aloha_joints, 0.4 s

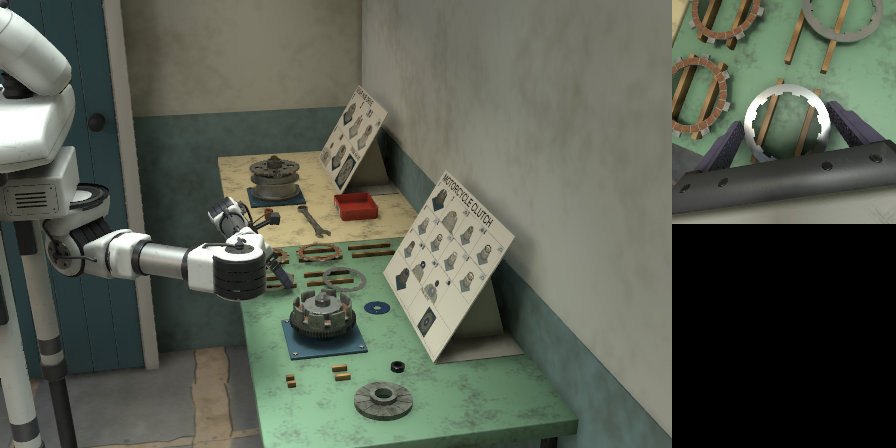R joints 40 91 -94 136 57 -74 -107, 636 219 25, 46 27 -84, 50 -87 -1, 106. Torso joints 614. Base. Camera 483 -1480 848, 17 91 -38, 98 -18 -1
[0.690, 1.596, -1.649, 2.378, 0.994, -1.293, -1.875, 0.96, 0.614, 0.000, 0.000, 0.000]

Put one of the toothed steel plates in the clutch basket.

[0.774, 1.660, -1.511, 2.392, 1.149, -1.334, -1.912, 0.82, 0.614, 0.000, 0.000, 0.000]
